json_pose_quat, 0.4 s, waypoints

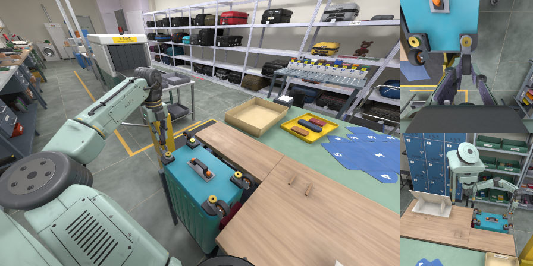R 589 407 126, 0 0 -100, -93 37 0, 19. Base. Head 26 37. Camera 234 38 503, 72 35 -60, 44 -90 0
{"arm": {"position": [0.589, 0.407, 0.126], "rotation": [0.000, -0.559, 0.829, 0.003], "gripper": 0.019}, "base": [0.000, 0.000, 0.000], "head": [0.452, 0.648]}

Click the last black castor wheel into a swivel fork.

{"arm": {"position": [0.589, 0.407, 0.106], "rotation": [0.000, -0.558, 0.830, 0.002], "gripper": 0.009}, "head": [0.449, 0.648]}
